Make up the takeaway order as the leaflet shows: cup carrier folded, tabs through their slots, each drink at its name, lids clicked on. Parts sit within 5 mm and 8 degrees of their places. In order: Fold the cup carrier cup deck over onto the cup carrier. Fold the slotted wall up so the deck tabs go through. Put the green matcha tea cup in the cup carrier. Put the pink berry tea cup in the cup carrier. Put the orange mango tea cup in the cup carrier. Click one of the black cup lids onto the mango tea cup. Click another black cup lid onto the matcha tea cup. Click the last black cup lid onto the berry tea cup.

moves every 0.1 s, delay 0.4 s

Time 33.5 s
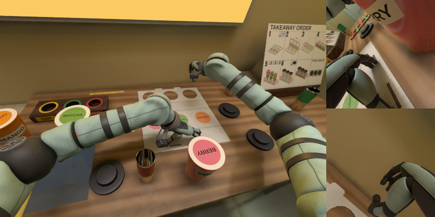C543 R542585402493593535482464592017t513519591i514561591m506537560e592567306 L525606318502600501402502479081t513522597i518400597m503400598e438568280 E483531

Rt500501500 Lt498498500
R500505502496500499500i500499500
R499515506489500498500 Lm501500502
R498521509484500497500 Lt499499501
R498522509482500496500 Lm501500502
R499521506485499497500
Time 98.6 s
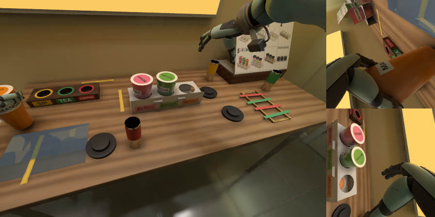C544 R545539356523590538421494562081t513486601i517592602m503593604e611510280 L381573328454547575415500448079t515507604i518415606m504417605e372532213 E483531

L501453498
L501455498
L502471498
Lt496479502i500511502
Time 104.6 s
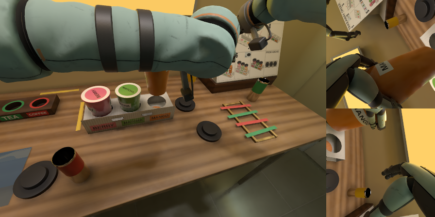C544 R544538355522590538421494562081t513486601i517592602m503593604e610510279 L501540341427547549444499417079t513507604i518415606m504416606e448514275 E483531

L492523518e502515504
L494513510
hold
L497498499500500500500
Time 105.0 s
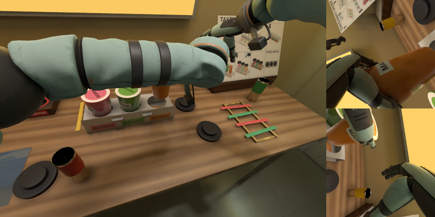C544 R544538355522590538421494562081t513486601i517592602m503593604e610510279 L503551350426547549445500416079t513507604i518415606m504416606e455523278 E483531

hold
L499497498
hold
hold
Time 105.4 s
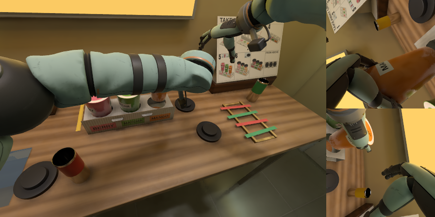C544 R544539355522590538421494562081t513486601i517592602m503593604e610510279 L501557355426547549445500417079t513507604i518415606m504416606e455527279 E483531

L498496498
L498496497
hold
hold
L499497498
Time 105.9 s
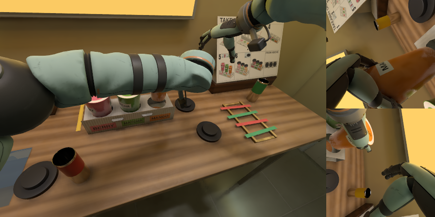C544 R544539355522590538421494562081t513486601i517592602m503593604e610510279 L501557355426547549445500417079t513507604i518415606m504416606e456527279 E483531

hold
L499502498500500501500t497482502i499510502
L499510498501500502500
L500518498502500502500
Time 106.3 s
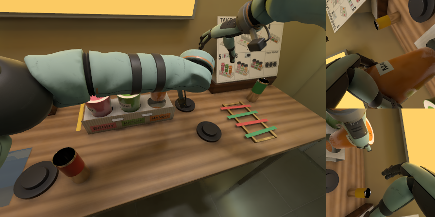C544 R544539355522590538421494562081t513486601i517592602m503593604e610510279 L501557355426547549445500417079t513507604i518415606m504416606e455527279 E483531

L500524497
L500527497
L499528498
L499523498
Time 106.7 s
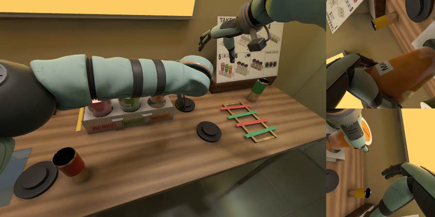C544 R544539355522590538421494562081t513486601i517592602m503593604e610510279 L501561355425545549445500417078t513507604i518416606m504416606e455528280 E483531

L499515498
L500509497
L500507497
L499504498
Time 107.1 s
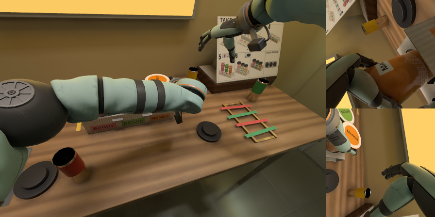C544 R544539355522590538421494562081t513486601i517592602m503593604e610510279 L501574355425544549445500417078t513507604i518416606m504416606e456535281 E483531

hold
hold
hold
hold
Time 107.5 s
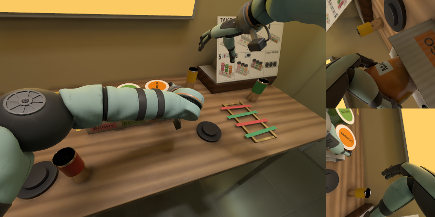C544 R544539355522590538421494562081t513486601i517592602m503593604e610510279 L501579355425544549445500417078t513507604i518416606m504416606e456539281 E483531

hold
L499498498
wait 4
L499499498500499501500t499491501i500504501m500505500
L499500498t501500500i500501500m500501500
Lt500501500i500499500m500499500
Lt500502500i500499500m500499500
Lt499502500i500499500m500498500
Lt500502500i500499500m500497500
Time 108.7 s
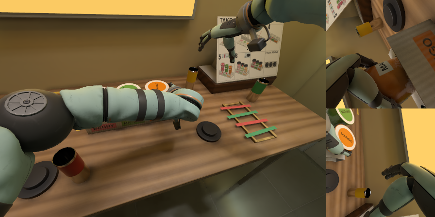C544 R544539355522590538421494562081t513486601i517592602m503593604e610510280 L501579355425544549445500416078t513507604i518416606m504416606e457540281 E483531

Lt500506497i500494496m500493497
Li500493495m500494498
Li500492495
Lt500501500i500497498
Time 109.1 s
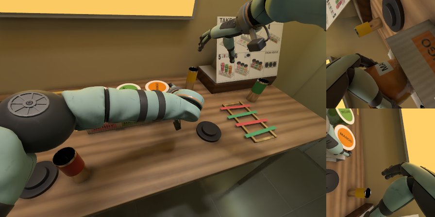C544 R544539356522590538421494562081t513486601i517592602m503593604e610510280 L501580355424544549446500416081t513511603i518412605m504414606e457540281 E483531

Lt500499501i500500501e500509501
L500498498i500503502e495521501
Le495530501
Lt500499500e497533500
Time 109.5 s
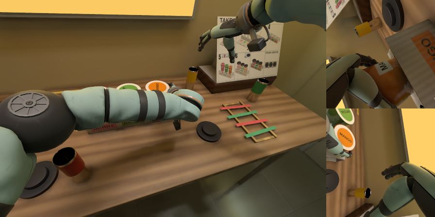C544 R544539356522590538421494562081t513486601i517592602m503593604e610510280 L501580355424544549446499416081t513516600i518405601m504407604e457540281 E483531

R498500500499500500500t500503502i500497502m500496502 L500497498e500529499
R494507508494499503500t500509503i500492503m500491501 L509492492e508513498
R489516516488497507500t500504501i500498501m500498500 L520486486e516497497
R487521520486496508500t500509503i500495502m500498501 L525480483e521483497
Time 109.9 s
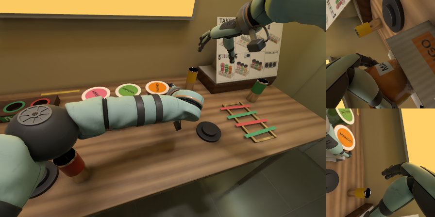C544 R544539356522590538421494562081t513486601i517592602m503593604e610510280 L501580355425544549446499416081t513515602i518408602m504407604e455548282 E483531

R486525522486496508500t500503501i500499500m500496500 L525474482e520476496
R486532522487497508500t500504501i500497501 L517474486e513483496
R487535519489498506500t500503500i500496500m500495500 L506485493500500499500e506495498
R491523511493498504500i500498500m500497500 L500495498
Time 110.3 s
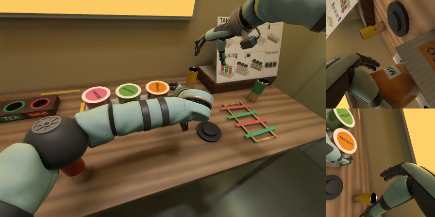C544 R541544360515595527420496560081t513491603i517588604m504588605e606509283 L507576351425544549446499416081t513514601i518408602m504407604e458553281 E483531

Ri501500499
Ri501502499
Ri500503498
Rt500498499i500506498m500499500
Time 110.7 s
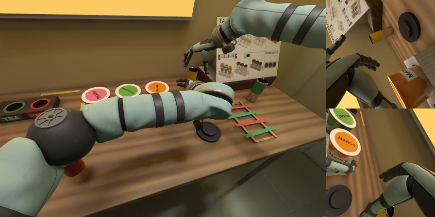C544 R535559369505600508418500557074t512496605i517582606m504583605e597512294 L513569347425544549445500416081t513514601i518408602m504407604e464547280 E483531

Rt500506501i500501499m500497500
R498499499t500500499i500506498m500500501 L498500499
R497498499t500499499i500503498m500501500 L498500499
Rt500497499i500504498
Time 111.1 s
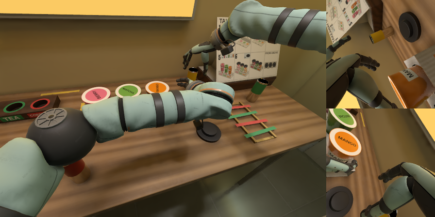C544 R535559369504600508417499556070t513498605i517579607m504582605e596513295 L513569347425544549445500416081t513514601i518408602m504407604e464547280 E483531

hold
hold
L496480496e495481500
Ri500502498 L491463493499500498500e488471501
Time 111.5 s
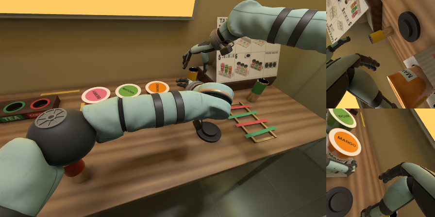C544 R534560370504600508417499556070t513498604i517580607m504581605e596513295 L513569347425544549445500416081t513514601i518408602m504407604e464547280 E483531

L478464487497501496500
L466475481495501494500
L457485478493501491500
R499500498500501500500 L452493476491501490500
R499510499499504500500 L451497475491501490500e442502495
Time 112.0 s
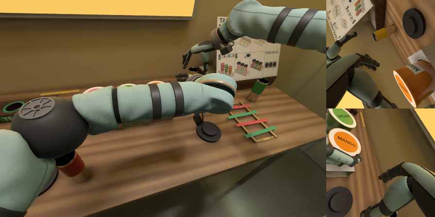C544 R534559369504600508417499556071t513497604i517580607m504582605e596513295 L511561346425545549445500416081t513514601i518408602m504407604e461540280 E483531

R500521500499507501500 L452498475491501489500e444503491
R500525499499508501500 L452498475491501489500
R500526499498509501500 L452498475490501489500
R499526500498509501500 L452498474490501488500
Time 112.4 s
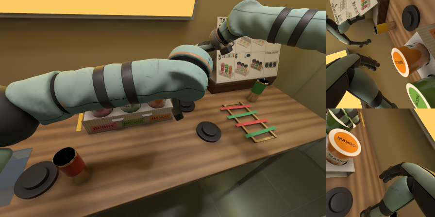C544 R534560369504600508418499557072t513497604i517581605m504582605e596513295 L494555337433559546443499418081t513514601i518408602m504407604e439539282 E483531

R499526500499508502500 L452499472490501488500
R500526499499508502500 L453501471490501489500e451514468
R500526499498509501500 L455502470490502489500e455517465
R499525500498509501500 L456504469489502488500e458516460
